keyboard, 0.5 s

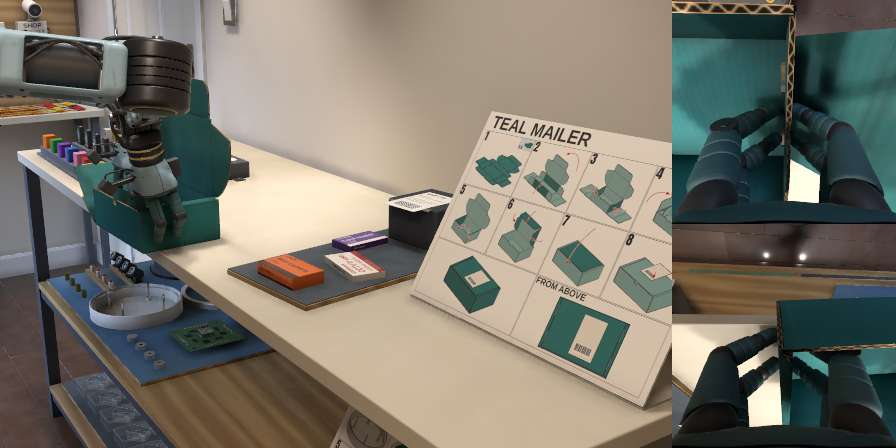R -304 423 1418, 12 98 16, -58 -6 81, 7, tips 19 -12 128, 19 12 129, -19 12 128, -19 -11 128. L -401 432 1621, 0 100 0, -59 0 81, 7, tips 18 12 130, 19 -12 131, -19 -10 129, -19 13 129. Base. Camera 1275, 0 28 96, 100 1 0

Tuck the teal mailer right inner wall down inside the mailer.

R> r1 x7 thumb 0 -1 1 index 0 1 1 middle 0 1 1 ring 0 -1 1 L> d19 r84 s21 k4 l4 z10 thumb 0 0 1 index 0 3 1 middle 0 1 1 ring 0 0 1
